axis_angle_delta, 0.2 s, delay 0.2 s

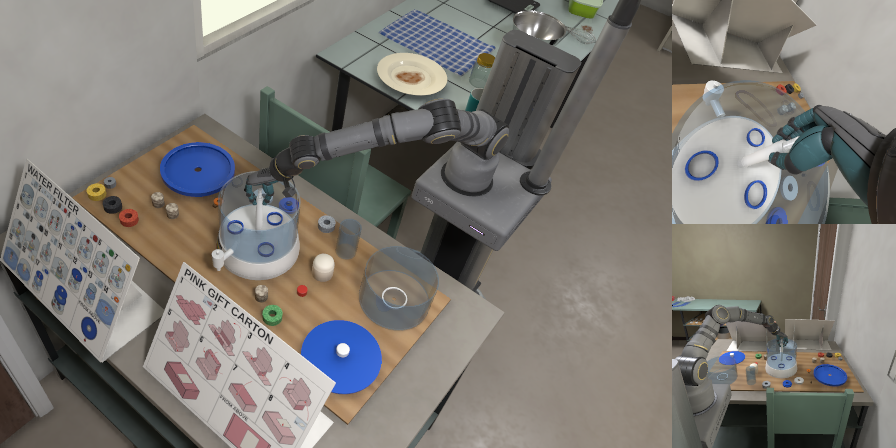R 545 -341 196, 0 3 -100, 38 -92 -3, 10, tips 12 27 104, 20 49 105, 5 51 105. Base. Camera 1314 358 1317, -57 -34 -75, -62 78 11

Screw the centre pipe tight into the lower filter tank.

position: 0.0 0.0 0.1; rotation: -0.04 0.02 -1.00 35.0; gripper: 0.0; thumb: 0.4 1.5 -0.5; index: -0.2 -0.8 -0.3; middle: 0.0 -0.7 -0.3
base: 0.0 0.0 0.0
